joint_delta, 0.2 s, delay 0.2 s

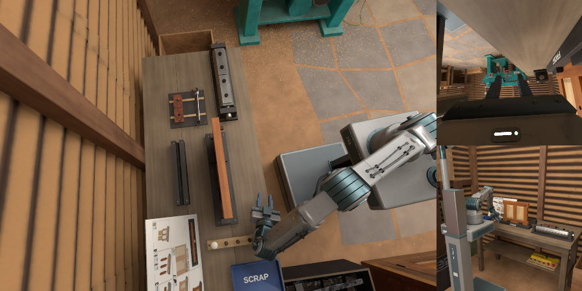R joints -17 74 14 69 -47 92 -20, 556 81 82, -31 -78 -54, 93 -37 -1, 34. Torso joints 608. Base. Camera 761 109 1072, -6 -28 -96, -98 20 0

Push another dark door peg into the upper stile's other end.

R499499500502501500502500 B606510611
